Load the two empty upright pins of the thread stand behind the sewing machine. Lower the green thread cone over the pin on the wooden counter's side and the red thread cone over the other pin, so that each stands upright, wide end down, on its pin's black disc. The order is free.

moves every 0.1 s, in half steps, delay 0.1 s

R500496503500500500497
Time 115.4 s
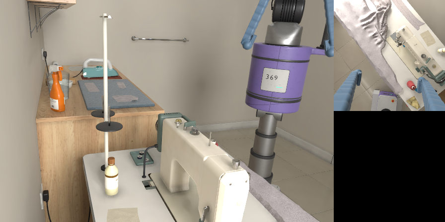C519 R584519445500600500409500541190e620366536

R491502509499496502500
R474510519497492500491
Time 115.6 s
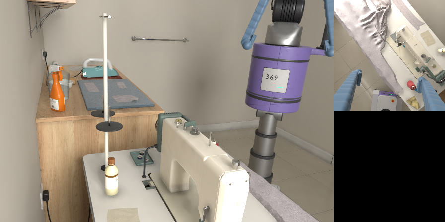C519 R584519445500600500409500541188e620366536

R452520532494486501500
R431530542493480503494
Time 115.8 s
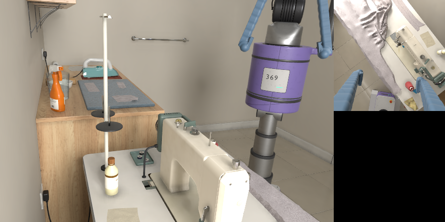C519 R582520446499600499408500539181e619365537

R421536549492478504500
R417538551490476503493
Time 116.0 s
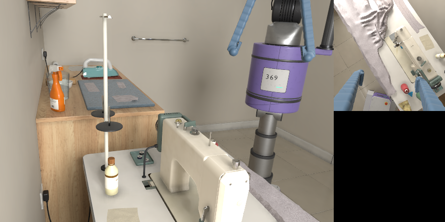C519 R574524450499600497405500532175e616365540

R417536554490476503500
R417536554490476503494
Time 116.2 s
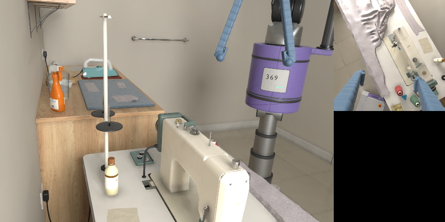C519 R563530457499600492402501521168e611364543

R418538552492476504500
R418538552492474504494
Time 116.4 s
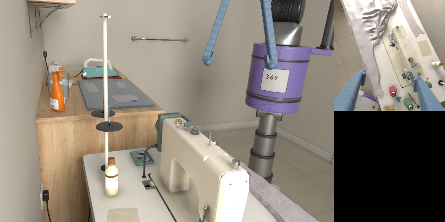C519 R554534463500599488401501512163e605364546

R421538552492476504500
R428538556490476503495
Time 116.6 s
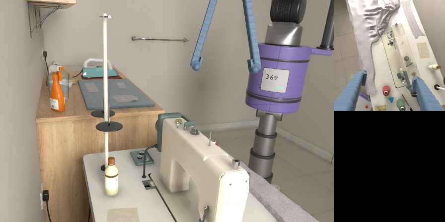C519 R545538468501599485400501502157e599365549

R435538557492478501500
R441536559493478503494
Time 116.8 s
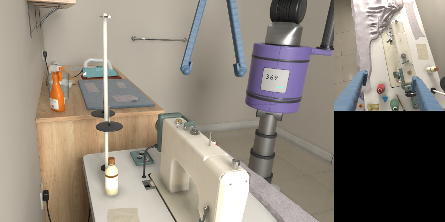C519 R537543474502598482400501493152e593366552

R447538560493478503500
R452538564492478501494
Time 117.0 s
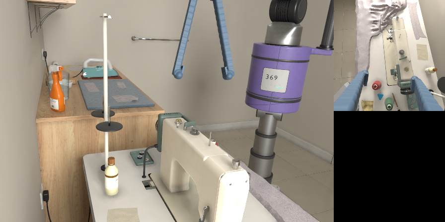C519 R531547480504598479401501484146e586368555

R454540568493478500500
R459540571493478500494
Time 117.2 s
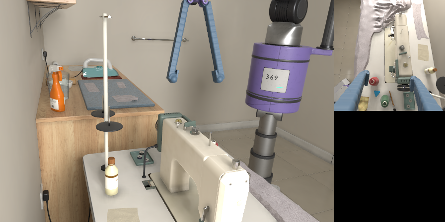C519 R526552487506597476403500476140e580370558

R465544573493478500500
R466544579493478500493
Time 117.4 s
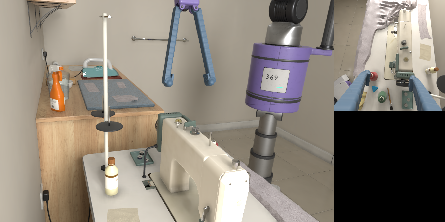C519 R522557494509596474405500468134e573373562

R468548586494476498500
R472552588494474498493
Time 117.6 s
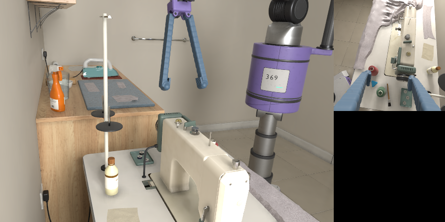C519 R518562503512595472408500460127e567376566

R478560583492474497500
R480568576493472495492
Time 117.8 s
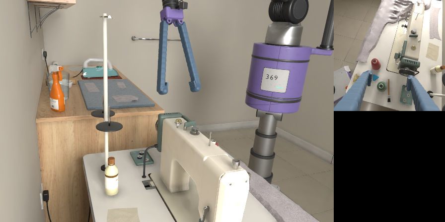C519 R515568513516594471413500451120e559381571

R485578563493470495500
R493590547493470495494
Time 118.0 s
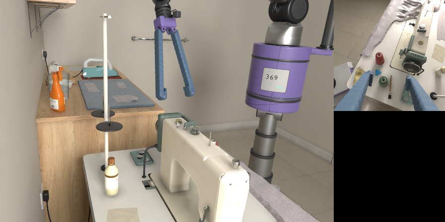C519 R513576520522593470419500442113e551387575

R503596530493472495500
R508594513493474495497
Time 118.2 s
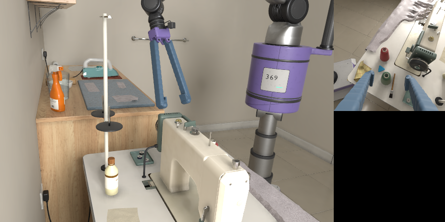C519 R512587525528591470426500433107e542397577

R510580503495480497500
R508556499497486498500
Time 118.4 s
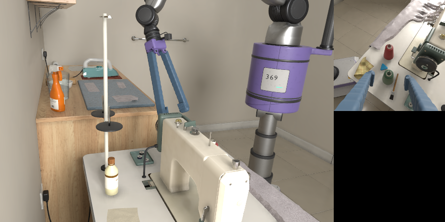C519 R513597526533589471433501426104e535408577

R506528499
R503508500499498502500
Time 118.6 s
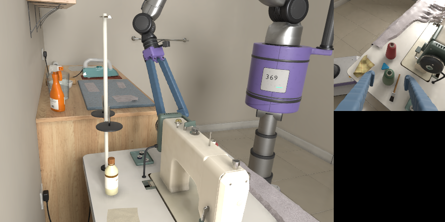C519 R514602525536589471437501423104e531415575

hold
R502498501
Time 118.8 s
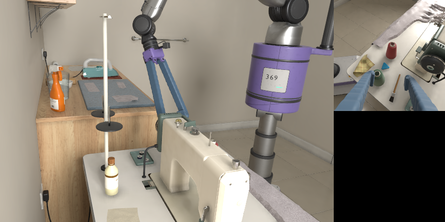C519 R514603525536589471437500422104e531417575

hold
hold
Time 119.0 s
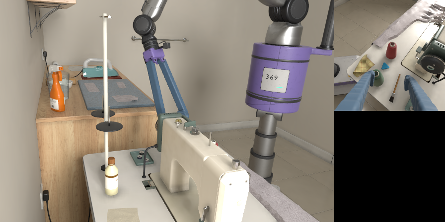C519 R514603525536589471437500423104e531417575

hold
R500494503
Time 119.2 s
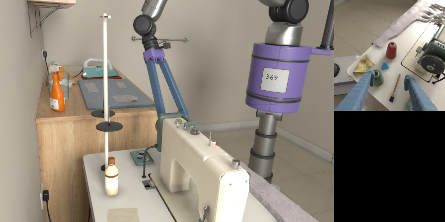C519 R514603525535589471437500423104e531416575

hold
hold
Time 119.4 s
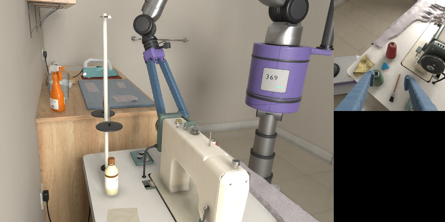C519 R514603525535589471437500423104e531416575

hold
R509496519
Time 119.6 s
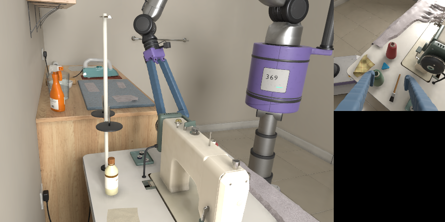C519 R514603525535589471437500423104e531416575

R519498538500500500497
R530504554
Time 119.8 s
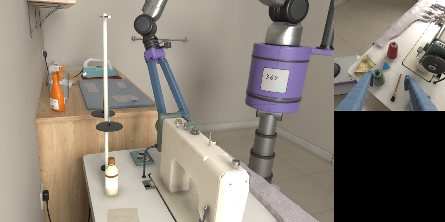C519 R516603528535589471437500423104e531415576

R540518553500500500489
R541542529
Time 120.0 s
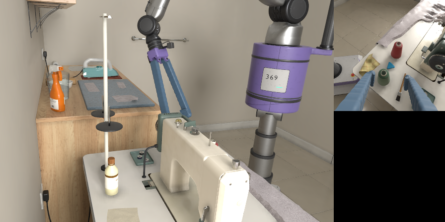C519 R519604534535589471436499423096e531414579

R538562502503500500491
R532568483
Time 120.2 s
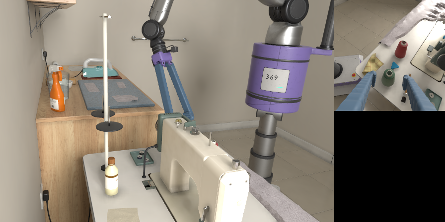C519 R523609536535589470436499423088e530415581

R527562480502498501494
R520548485
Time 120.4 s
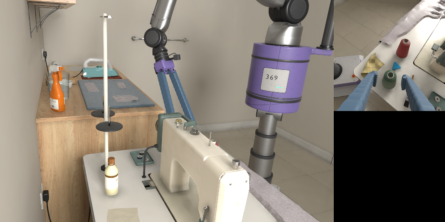C519 R527617533536589471436501423080e528421578

R515532489499500502460
R506512495499502502460
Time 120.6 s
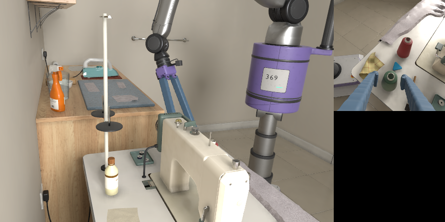C519 R529622532535589472437500422073e527425575

R503498500500502500460
R502496501500500500490
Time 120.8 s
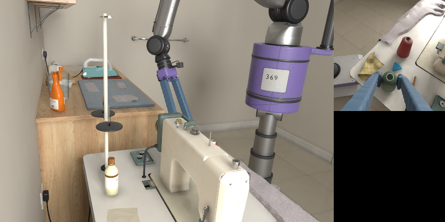C519 R529623531535589471437500423052e527426574

R502496501500500500490
R502496501500500500490
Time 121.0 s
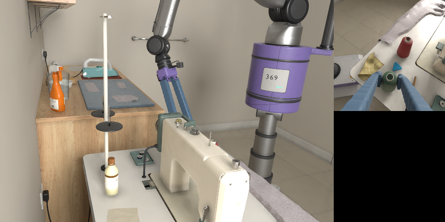C519 R529623531535589472437500423052e527426574

hold
R499496502
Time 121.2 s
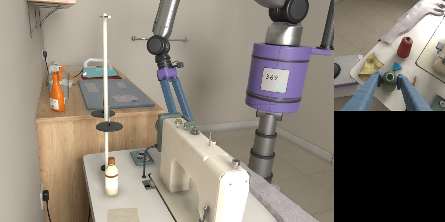C519 R529623531535589472437500423052e527426574

hold
hold
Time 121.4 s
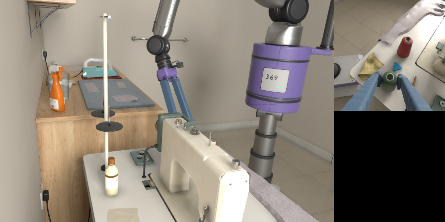C519 R529623531535589472437500423052e527426574

R502496501
hold
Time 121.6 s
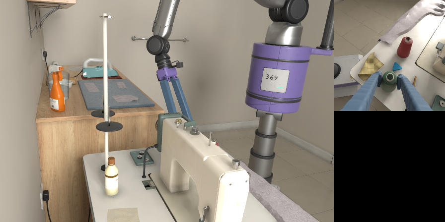C519 R529623531535589472437500423052e527426574

R502492501
R502474501
